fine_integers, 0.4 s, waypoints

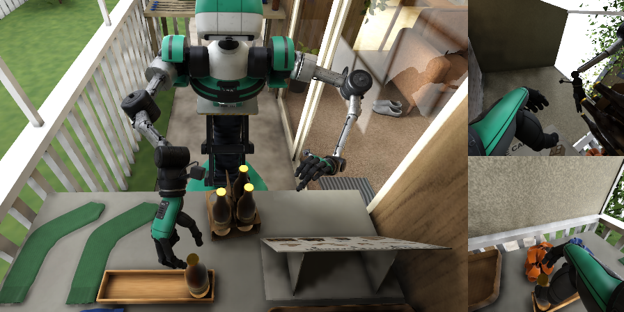R 780 -101 267, 34 47 -82, 79 -61 -2, 44, tips 15 17 124, 24 76 126, 6 76 125, -10 40 66, -21 39 60. L 548 212 219, 69 -70 -16, -2 20 -98, 57, tips 15 -10 124, 21 -83 126, 4 -83 125, -13 -83 122, -28 -85 109. Base. Camera 1022 -22 865, -67 4 -74, 3 100 3
78042,-10057,26653,-24719,-12093,-7771,4383,1507,1720,12435,2360,7617,12571,618,7588,12506,-979,4043,6564,-2105,3890,5964,54765,21206,21888,-6551,19328,-15575,5734,1473,-1050,12414,2145,-8285,12554,392,-8282,12521,-1253,-8346,12163,-2767,-8518,10938,0,0,0

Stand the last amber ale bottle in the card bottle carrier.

78109,-9991,24300,-24732,-12085,-7796,4328,1519,1776,12433,2360,7517,12571,614,7570,12573,-985,4071,6546,-2123,3935,5931,54771,21194,21880,-6551,19329,-15577,5755,1477,-1027,12413,2142,-8304,12555,396,-8288,12516,-1250,-8365,12165,-2762,-8477,10936,21,0,0
